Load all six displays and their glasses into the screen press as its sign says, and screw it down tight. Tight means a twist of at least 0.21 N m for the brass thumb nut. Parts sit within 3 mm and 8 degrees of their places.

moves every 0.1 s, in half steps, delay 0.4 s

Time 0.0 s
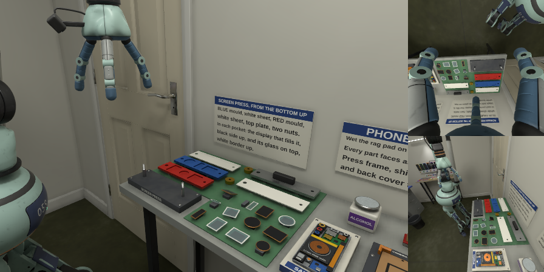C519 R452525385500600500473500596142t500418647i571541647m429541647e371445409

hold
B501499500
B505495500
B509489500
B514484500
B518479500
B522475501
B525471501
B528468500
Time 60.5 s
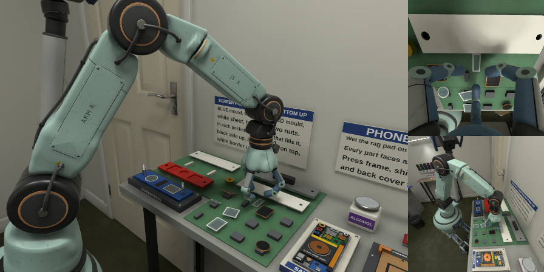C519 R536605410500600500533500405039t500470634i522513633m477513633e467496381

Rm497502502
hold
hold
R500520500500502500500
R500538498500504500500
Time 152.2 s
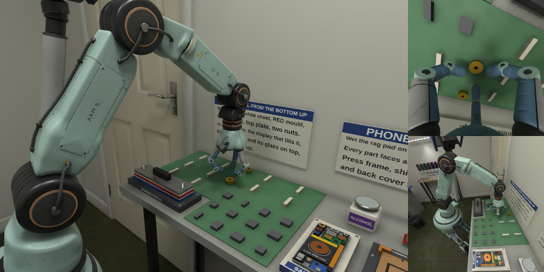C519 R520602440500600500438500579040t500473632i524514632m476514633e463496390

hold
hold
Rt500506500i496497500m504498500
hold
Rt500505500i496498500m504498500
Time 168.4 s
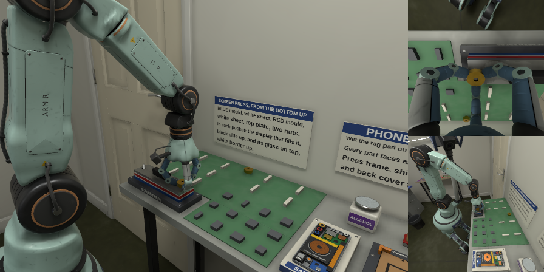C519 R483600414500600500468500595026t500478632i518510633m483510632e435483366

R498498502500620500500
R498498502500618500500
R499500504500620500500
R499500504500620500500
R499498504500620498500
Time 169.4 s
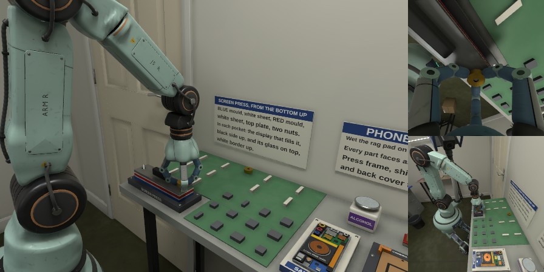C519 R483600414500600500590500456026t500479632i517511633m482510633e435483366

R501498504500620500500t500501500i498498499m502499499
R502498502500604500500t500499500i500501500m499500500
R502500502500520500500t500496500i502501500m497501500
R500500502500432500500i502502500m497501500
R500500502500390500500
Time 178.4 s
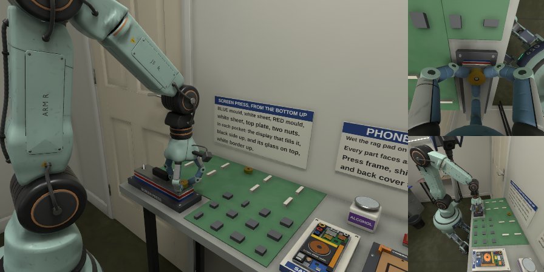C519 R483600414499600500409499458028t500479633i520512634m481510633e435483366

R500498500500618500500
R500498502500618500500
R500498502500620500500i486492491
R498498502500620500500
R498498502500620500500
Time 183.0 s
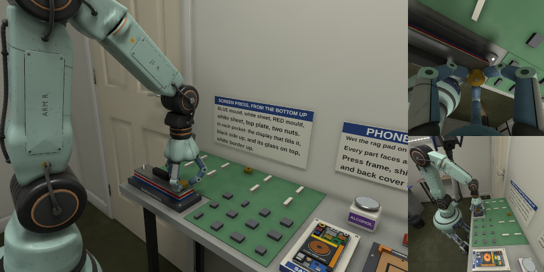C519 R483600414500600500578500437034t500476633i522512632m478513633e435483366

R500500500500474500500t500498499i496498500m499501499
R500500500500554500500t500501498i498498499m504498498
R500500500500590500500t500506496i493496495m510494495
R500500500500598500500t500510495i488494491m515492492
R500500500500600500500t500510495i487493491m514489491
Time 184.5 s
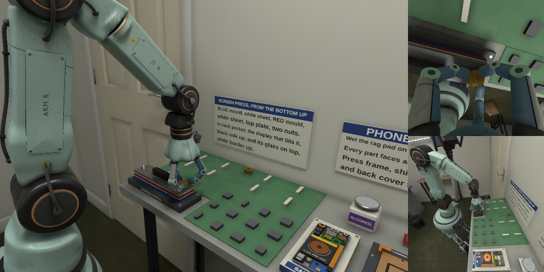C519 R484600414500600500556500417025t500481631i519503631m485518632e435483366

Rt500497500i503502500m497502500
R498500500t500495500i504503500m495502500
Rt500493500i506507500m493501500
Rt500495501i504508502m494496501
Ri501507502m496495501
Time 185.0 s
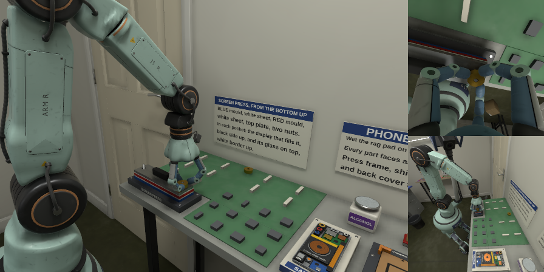C519 R483600414500600500556500417027t500480632i520503631m485519632e435483366

R500496500
R502480502500498500500i499502500m499498500
R511466508500490500500i500501500
R535472529502466500500
R561484549502440498500i500501500m500499500
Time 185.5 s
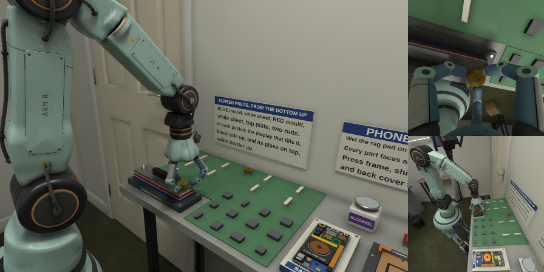C519 R483600414500600500555500417039t500473632i524512633m477516633e435483366

R579494562501424496500
R586498569503416493500
R587500571503414493500
R589500571503414491500
R589502571503414491500
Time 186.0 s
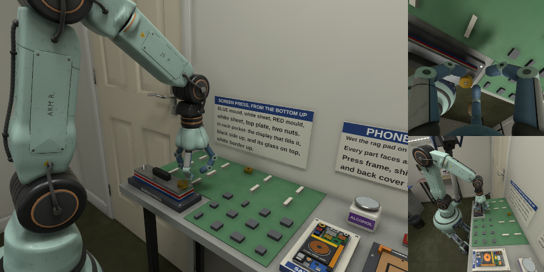C519 R493594422501600501579500439039t500472633i524513633m476514633e438484369

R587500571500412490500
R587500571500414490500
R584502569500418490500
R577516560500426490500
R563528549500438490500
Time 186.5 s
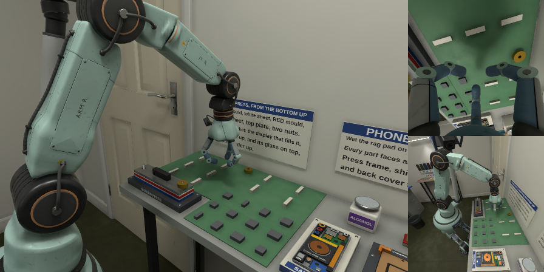C519 R517594441504600505599495515039t500472633i524514633m476514633e455491384

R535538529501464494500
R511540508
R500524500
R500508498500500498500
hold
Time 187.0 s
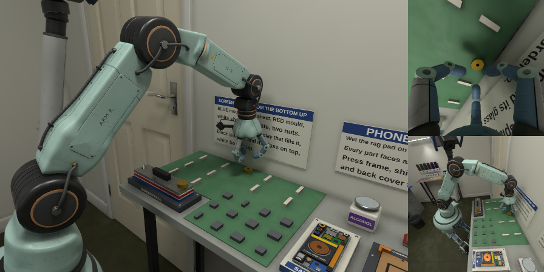C519 R536598458507599509567489573039t500472633i524514633m476514633e470503397

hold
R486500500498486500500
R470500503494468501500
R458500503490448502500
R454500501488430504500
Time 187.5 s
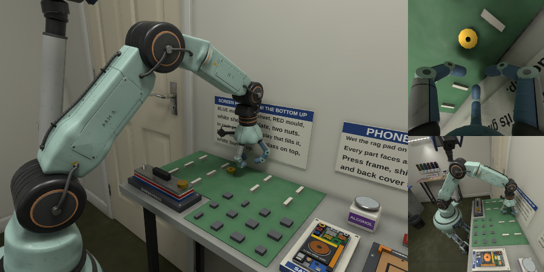C519 R537603458508599509565488575039t500472633i524514633m476514633e472506399

R456498501488420504500
R462500502490422504500
R474500502492438503500
R484500501494456503500
R492500499498476502500
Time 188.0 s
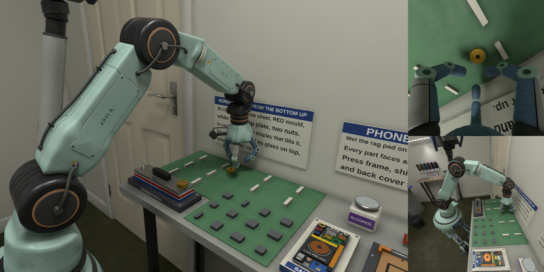C519 R527603458503600504526495596039t500472633i524514633m476514633e470504399

R496500501
hold
hold
R500520500
R500540498
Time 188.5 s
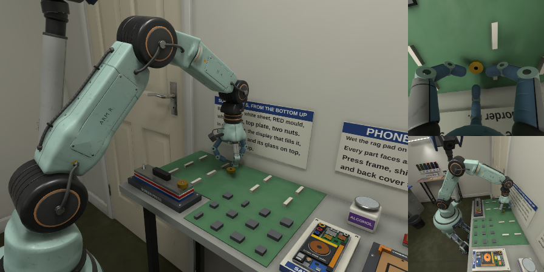C519 R522602458500600500483500599039t500472633i524514633m476514633e468503400

R500546500
R500538500
R500522500
hold
hold
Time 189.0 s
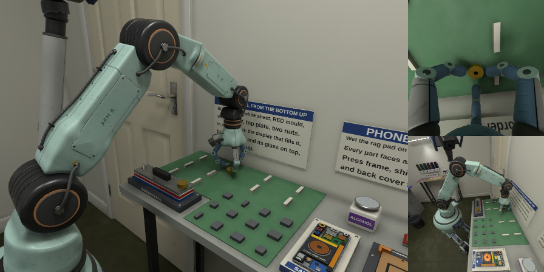C519 R522608458500600500483500599039t500472633i524514633m476514633e469504401

Rt500505500i495497500m504497500
hold
Rm504497500
Rt500503500i495497500m505498500
Rt500503500i498499500m505498500
Rt500499500i499499499m501500499
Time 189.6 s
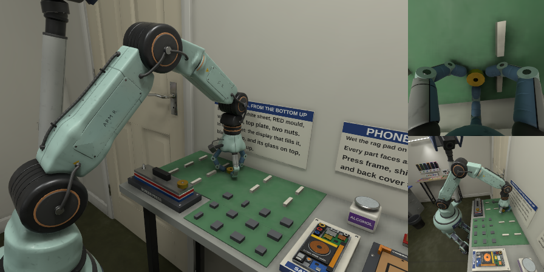C519 R522612458500600500483500599037t500474633i523513633m477513633e470506403

Rt500500498i496498497m503498497
Rt500503497i493496495m506496495
Rt500503498i494497497m505497497
Ri496498498m504498498
R500500500
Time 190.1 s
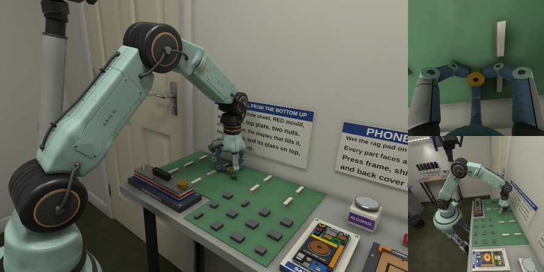C519 R522612458500600500483500599028t500478633i519511634m482511633e470506402

hold
hold
R498478500500498500500
R494454499500492500500
R473434494500474500500
R450424490500452500500
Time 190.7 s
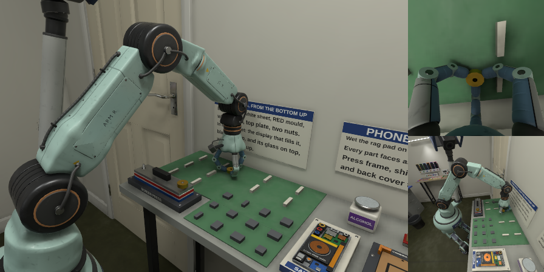C519 R522612458500600500483500599027t500477632i518510632m482510632e470506403

R427434486498428500500t500503498i495497497m505497497
R414454484498410500500t500504498i494496497
R406470483498402500500m506496497
R402482482500398502500
R398492482500396502500
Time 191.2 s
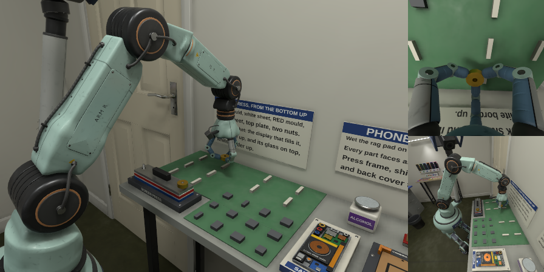C519 R514597457500600501458500591027t500477632i518510632m482510632e464499397

R400498482498398500500
R400500482498398500500
R397500480498396502500
R397500480500396502500
R404500483500400502500
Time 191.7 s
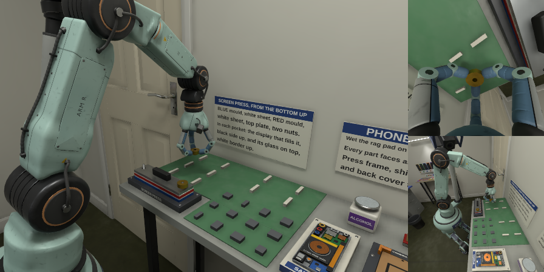C519 R490591452500600501404500528026t500477632i518510632m482509632e450489386

R408500483498404502500
R419500485498416502500
R442500489500440502500
R463500494500462502500
R484498499500482502500
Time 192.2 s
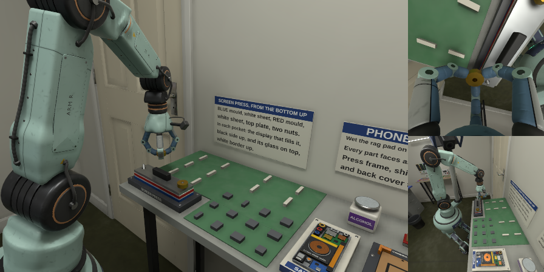C519 R460591446501600500429501430026t500477632i518510632m482509632e441485374

R496500501t500502499i496497498m503498499
R500500500
hold
R500502500500498500500m503497498
R498516498500494500500
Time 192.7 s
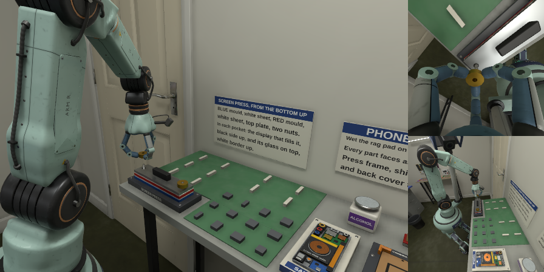C519 R449591444500600500463500407026t500477632i518510632m482509632e439484370

R497528496500490500500
R497528496
R500522500
R500512500
hold
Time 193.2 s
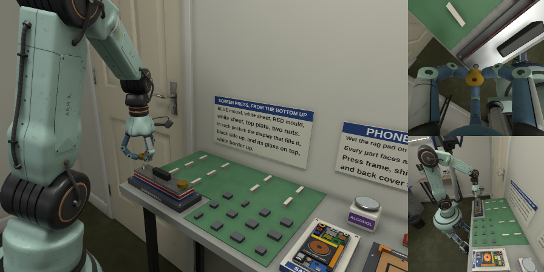C519 R448593444500600500465500406027t500477632i518509632m482509632e440484370

Rt500504498m505497497
Ri496497498
Rt500505498m506497497
R504504499
R504504501i496496498
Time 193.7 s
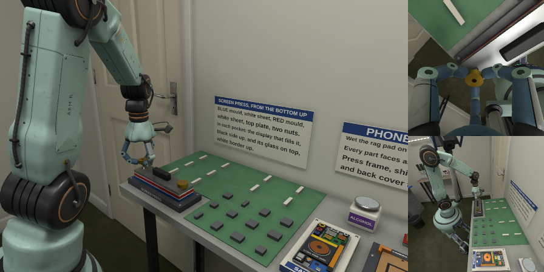C519 R448597444500600500468500405026t500477632i517509631m482509632e440484373

R503502504
R499498504t500503499i497497498m503497498
Ri496497498
R496500503t500504498i495496497m504496498
R494500501i494496496m504495497
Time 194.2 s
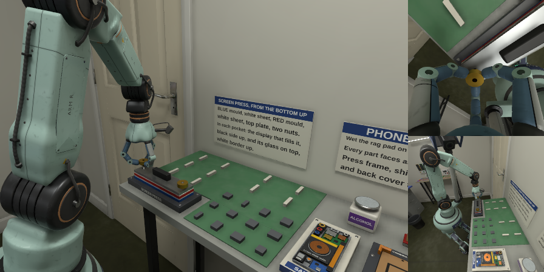C519 R449598444500600500468500405026t500477632i518509632m482509632e440485373

hold
R496498499
hold
R497500496i494497497
R499500496
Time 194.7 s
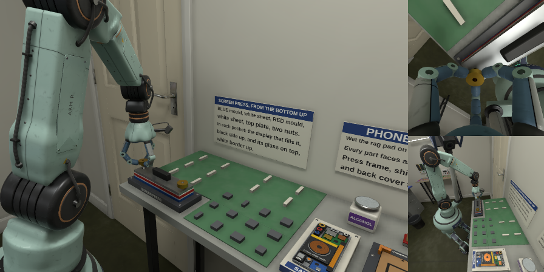C519 R448598444500600500468500405026t500477632i519509632m483509632e440485373

R501498496
R502498498
R502500500
R504500501
Ri497497498m503498498
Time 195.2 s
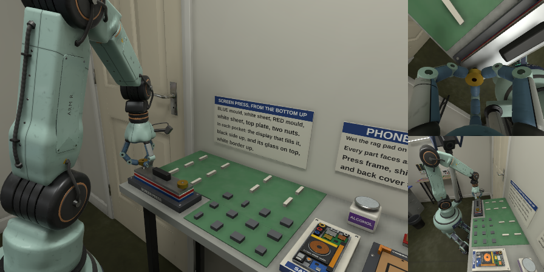C519 R448598443500600500468500405026t500477632i518509632m482508632e440484373

R501498504t500504498i498498499m502498499
R498500502
R496500501
Rm503498498
hold
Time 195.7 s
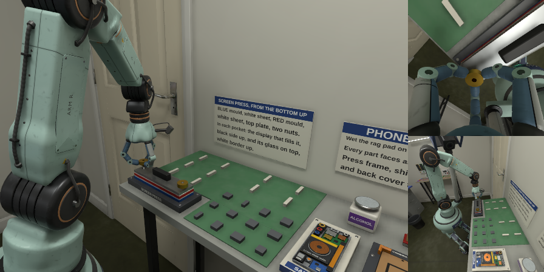C519 R449598443500600500468500405027t500477632i518509632m481508632e440485373

hold
hold
R500502500
R500504500
hold
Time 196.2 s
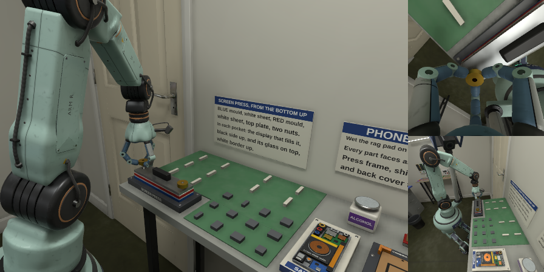C519 R448598444500600500468500405027t500477632i518509632m482509632e440485373

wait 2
R498506500
R498512500500506500500
R500510502500548500500
R500504502500594500500t500504498i496497498m503497499
R500502500500614500500t500504498i495497497m503496498
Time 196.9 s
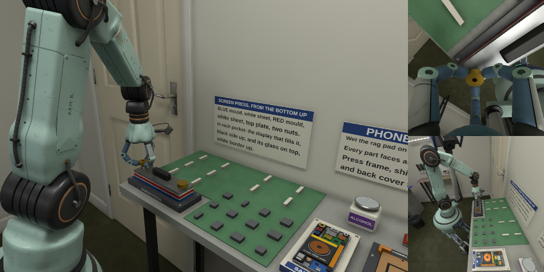C519 R448598444500600500468500405027t500477632i518509632m482509632e440485373

R500502500500620500500t500505498i494496497m504495498
R500502500500620500500
R500500500500620500500
R500500500500620500500
R500502498500618500500
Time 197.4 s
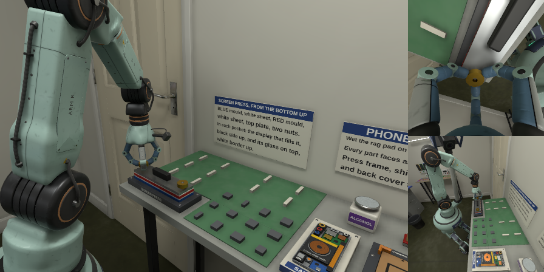C519 R448600444500600500421500438027t500477631i519509632m482509631e441485374

R502502498500620502500
R502502498500620502500
R499502496500620500500
R499500496498620500500
R499500496500618502500
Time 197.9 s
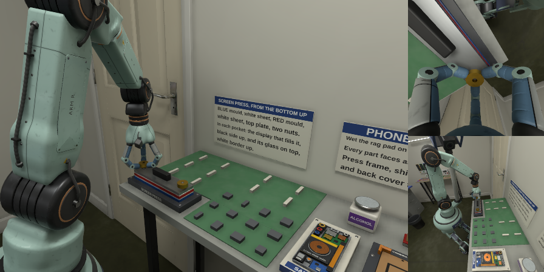C519 R448600444500600500410500544026t500478631i518509632m482509632e441485374

R499502496500618502500
R497502496500620500500
R497502496500620500500
R497502496500620500500
R497500496500618502500
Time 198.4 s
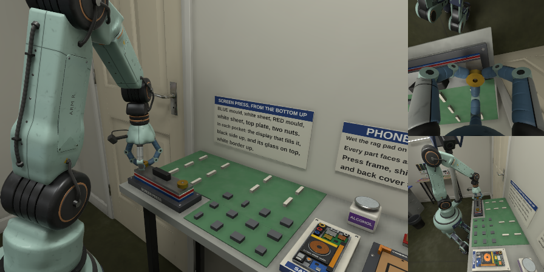C519 R448600444500600500500500600026t500478631i518510632m481509632e441485374

R497500496500620502500
R495502497500618500500
R495502497500620500500
R496500499500618500500
R496500499500618500500i493495496m504494497
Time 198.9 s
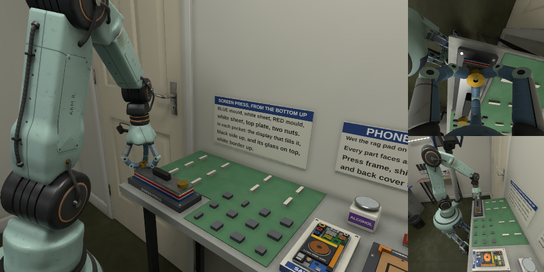C519 R449600444500600500585500552026t500479631i518510632m482510632e441485375

R496502499500618500500t500502499i494497497m503495498
R496500501500618500500t500501499i498499499m501498499
R496500501500602500500t500499500i501501500m499501500
R498502500500520500500t500497500i503502500m497502500
R498500500500432500500
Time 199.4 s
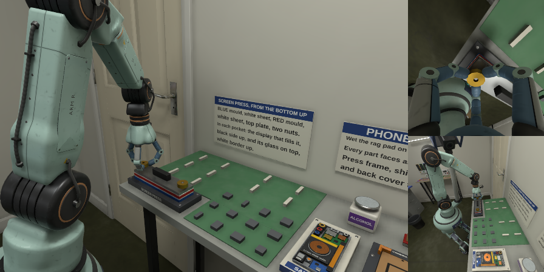C519 R449600444500600500578500437026t500479631i519510633m483510632e441485374

R500500500500388500500
R500500500500380500500t500500499
R500500500500382500500t500501500m499500500
R500500500500380500500t500500501
R500500500500382500500
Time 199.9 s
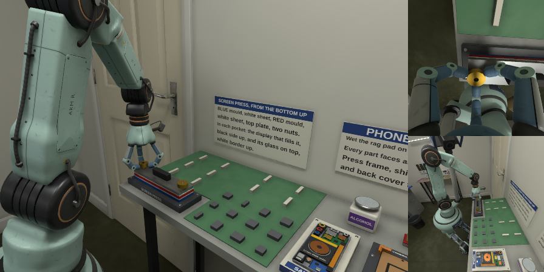C519 R448600444500600500538500407031t500476632i521512633m481511632e441485375

R500500500500382500500
R500500500500382500500i499500500m499500501
R500500500500382500500
R500500500500380500500
R500500500500380500500
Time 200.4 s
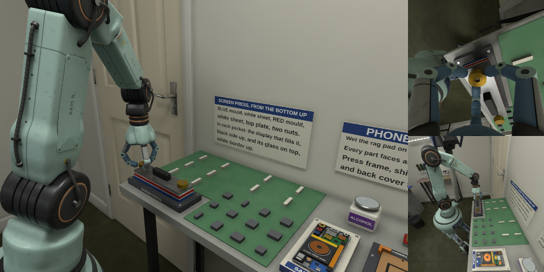C519 R448600444500600500600500505034t500476632i523512633m479512632e441485375

R500500500500380500500
R500500502500382500500m500501499
R500500500500382500500
R500500500500382500500
R500500500500380500500
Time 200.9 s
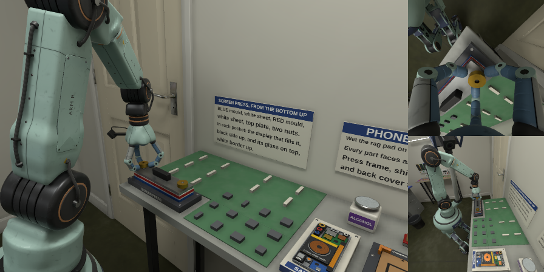C519 R448600444500600500539500592034t500475632i522512633m478512633e441485374

R500500500500380498500
R500500500500382498500
R500500500500382500500
R500500500500382500500
R500500500500380500500
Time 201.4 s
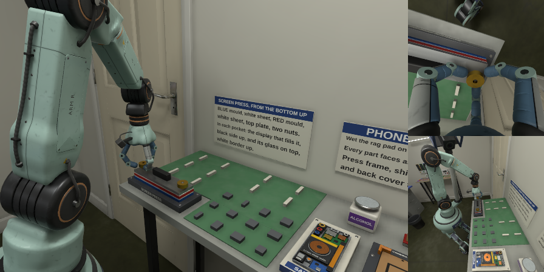C519 R448600444500600500443500582034t500475632i522512633m478513632e441485374

R500500500500380500500
R500500500500380500500t500505500i495498499m504498500
R500500500500382498500
R500500500500398498500t500499500i495498500
R498500498500480500500i500500501m504497500
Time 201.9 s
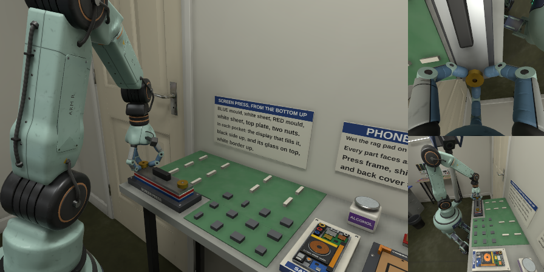C519 R448600444500600500401500485034t500475632i522512633m478513632e441485374

R498500500500570500500t500498499i501499500
R500500502500610500500m504497501
R502500502502618500500t500503499i496498498m501498499
R502500500502620500500t500505498i492497496m504497496
R500500500500618500500t500506497i491495495m506495494
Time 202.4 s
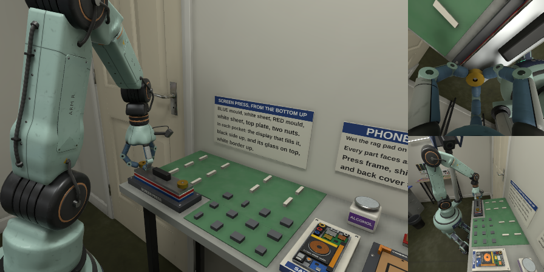C519 R448600444500600500457500410029t500476633i518511633m482511632e441485374

R500500500500618502500t500505498i493496496
R502500500500620502500
R502498498500620500500
R502498498500618500500
R502498498500620502500
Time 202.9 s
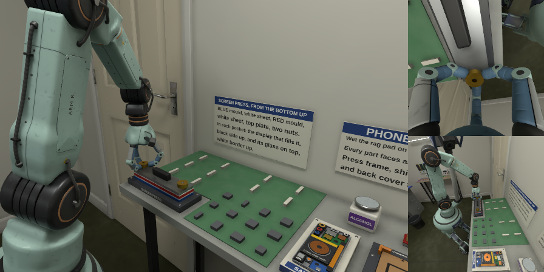C519 R448600444500600500400500501026t500477632i516510632m483511633e441485374

R499498496500618502500
R499500496500620500500
R499498496500620500500
R499498496500620502500
R499498494500620502500
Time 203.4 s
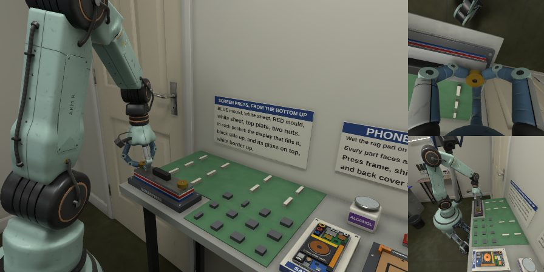C519 R448600444500600500457500590025t500478632i516510632m483512632e441485375

R497498494500618500500
R497498494500620500500
R497498496500620500500i494494496
R495498497500620500500
R495498497500618500500
